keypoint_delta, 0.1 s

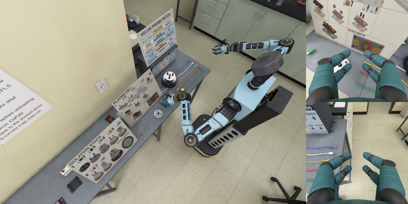R 589 1058 1101, -57 62 54, 69 0 73, 26, tips 19 -21 131, 19 21 131, -19 21 131, -19 -21 131. L 63 1094 564, -72 66 20, 26 -1 97, 29, tips 19 23 131, 19 -22 131, -19 -22 131, -19 21 131. Base. Camera 2067, -1 89 45, 100 1 0

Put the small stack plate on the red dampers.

R500500500497500497503500504t500500500i500500500m500500500r500500499 L476515468486500467503499473t500499500i500500500m500500500r500500499 B500500500
